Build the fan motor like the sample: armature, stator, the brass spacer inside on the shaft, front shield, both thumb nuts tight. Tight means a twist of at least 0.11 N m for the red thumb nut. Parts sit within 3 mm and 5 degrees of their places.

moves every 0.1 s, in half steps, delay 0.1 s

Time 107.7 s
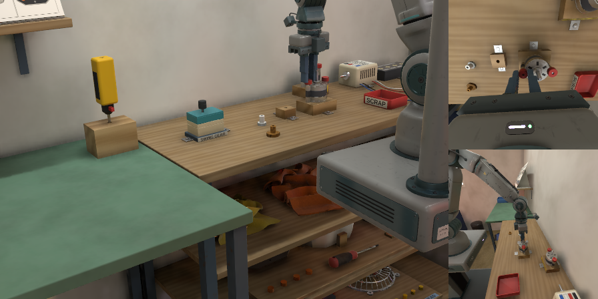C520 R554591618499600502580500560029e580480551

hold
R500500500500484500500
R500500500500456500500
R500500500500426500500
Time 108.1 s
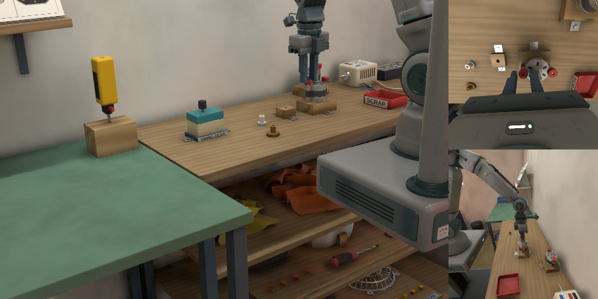C520 R554591618499600502574499567026e580480552

R498500501500400500500
R500500500500386500500
R500500500498384501500
R500500500498382501500
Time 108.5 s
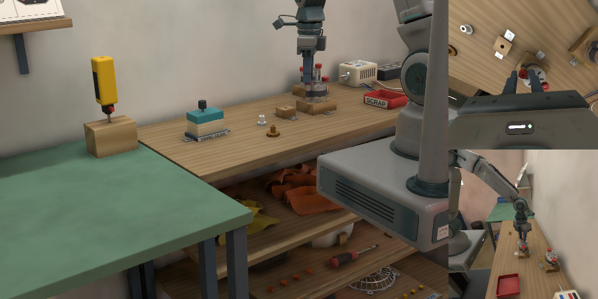C520 R554591618498600501508499600026e584480554

R500500500500382500500
R501500497500382500500
R501500497498382501500
R500500500498382501500
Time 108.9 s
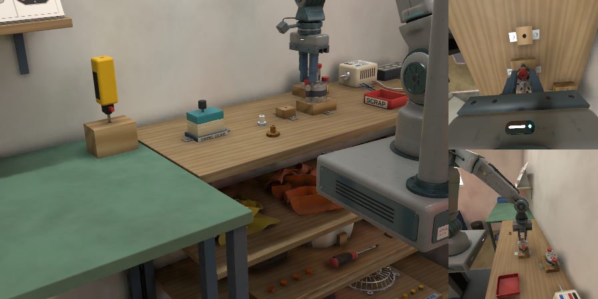C520 R554591618499600499428500570026e587480556

R501500502501384502500e523504514
R500500500501384502500
R502500499500382500500
R500500500500382500500
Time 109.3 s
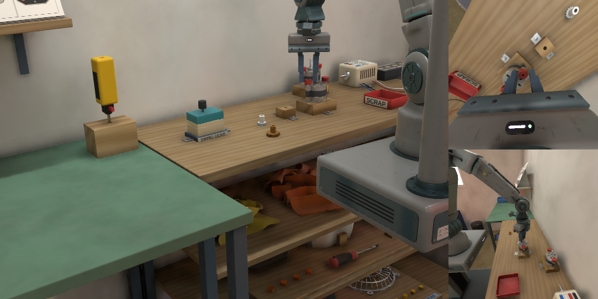C520 R554591618500600498401499489026e592481559

R500500500500382500500
R501500502500382500500
R500500500500382500500
R500500500500382500500
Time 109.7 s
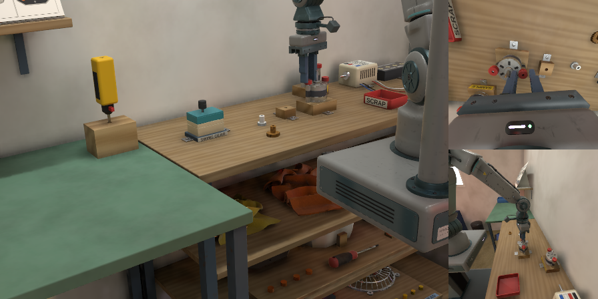C520 R554592618502600499446500416026e595482561

R502500499500382500500
R501500502500384500500e527506514
R501500502500384500500
R501500502500382500500
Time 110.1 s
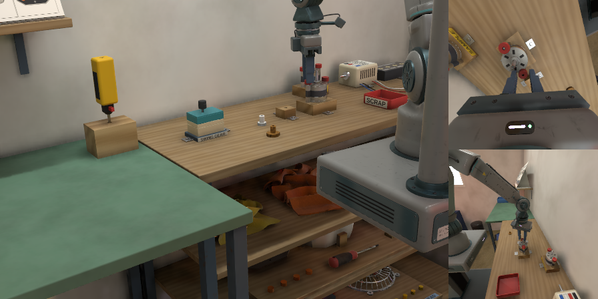C520 R554592618502600501531500405026e601483564

R499500498500382500500
R499500498498382501500
R500500500498382501500
R499500503501384502500
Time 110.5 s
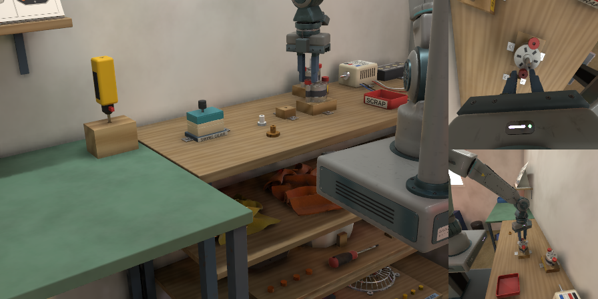C520 R554592618501600502593499464026e607485567

R498500501501384502500
R500500500500392500500e539518526
R500500500500412500500
R500500500500442500500
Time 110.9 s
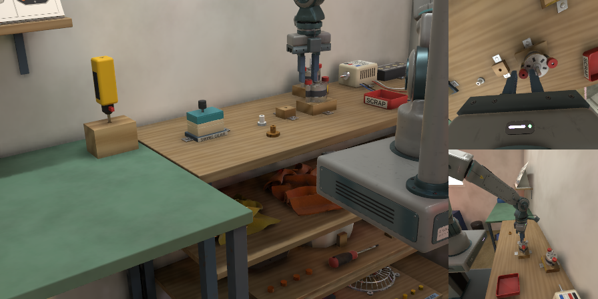C520 R554592618500600502590500544026e615488572

R499500498500474500500
hold
R500500500500500500500
hold
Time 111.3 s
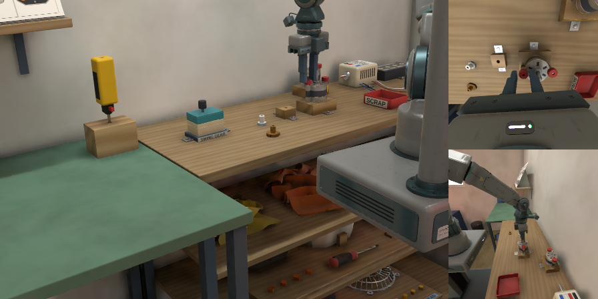C520 R554592618499600502580500560026e616489573

R501500502500500500497
hold
R502500499500500500477
hold
hold
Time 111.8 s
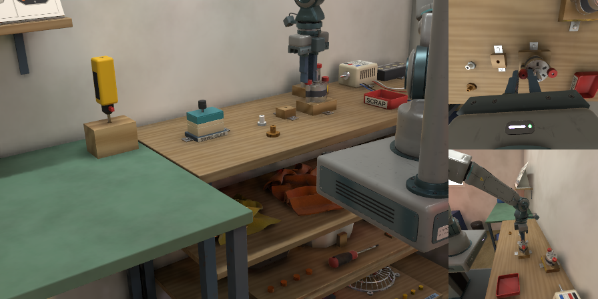C520 R554592618499600502580500560019e616489573

hold
R502500499500516500500
R502500499500542500500
R502500499500572500500
R502500499500596500500
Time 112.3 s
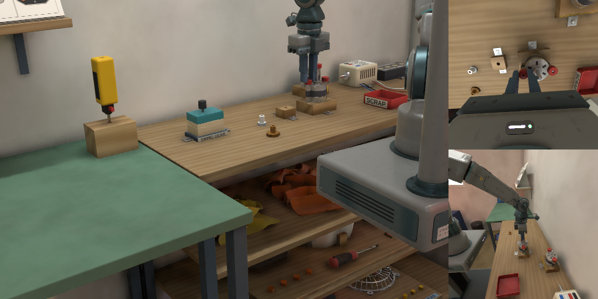C520 R554592619499600502591500542019e613487570

R501500497499608498500
R501500497499612498500
R501500497500612500500
R501500497500612500500
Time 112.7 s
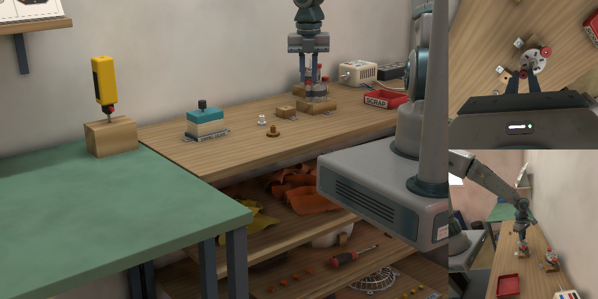C520 R554592619501600502593500464019e605484566

R499500498499614498500
R499500498499614498500
R499500498498612501500
R499500498498610501500
